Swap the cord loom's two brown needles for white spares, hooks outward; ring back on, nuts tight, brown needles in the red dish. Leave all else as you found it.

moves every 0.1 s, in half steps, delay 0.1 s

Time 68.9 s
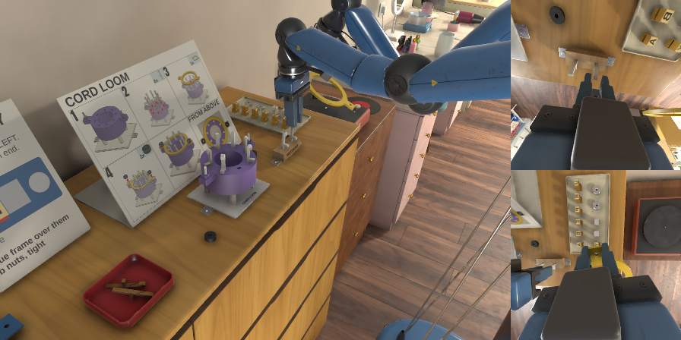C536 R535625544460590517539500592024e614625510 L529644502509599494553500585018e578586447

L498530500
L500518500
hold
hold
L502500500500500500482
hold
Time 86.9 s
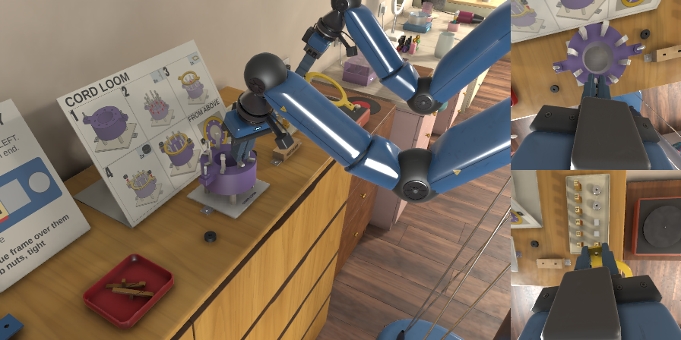C536 R535625544460590517539500592024e614625510 L495632445478593531582500557007e575614405

L504506497
L504506497
L502506498
L502506498
L502504498
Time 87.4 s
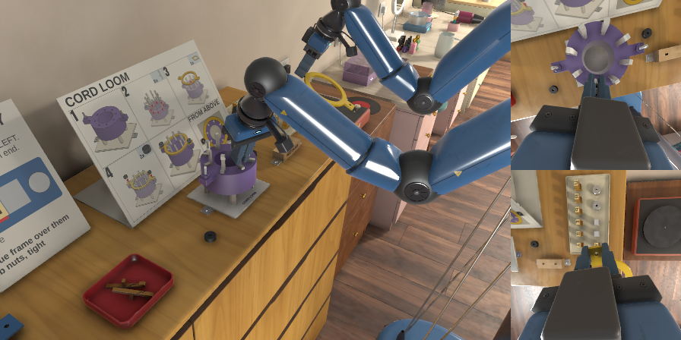C536 R535625544460590517539500592024e614625510 L495634445478593531582500557007e576615405

L502504498
hold
L502504498
L502506498
hold
hold
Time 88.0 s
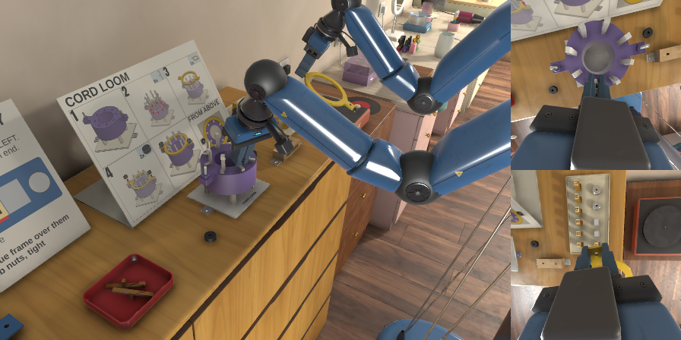C536 R535625544460590517539500592024e614625510 L495635445478592531582500557007e576615405

L502508498
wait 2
L504508497
L501508496
hold
L499508496
L500506498
L498508498
hold
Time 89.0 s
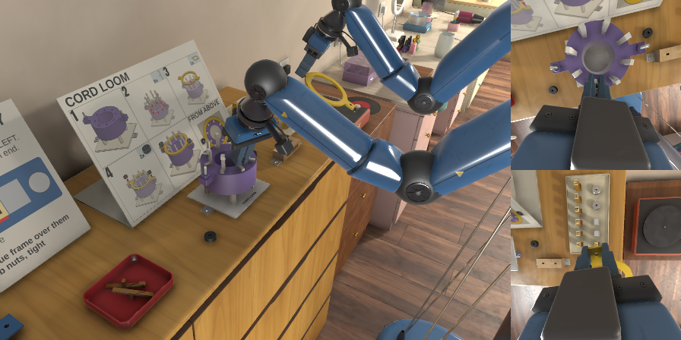C536 R536625544460590517539500592024e614625510 L495635445478592531582500557007e576615405

L500508500
L502508502
hold
hold
L504508499
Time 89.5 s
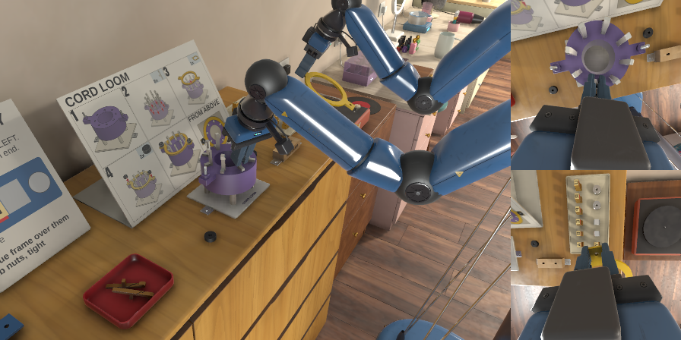C536 R535625543460590517539500592024e614625510 L495635445478593531582501558007e576615405

L506508499
hold
L506508497
hold
L505506495
L503508493
hold
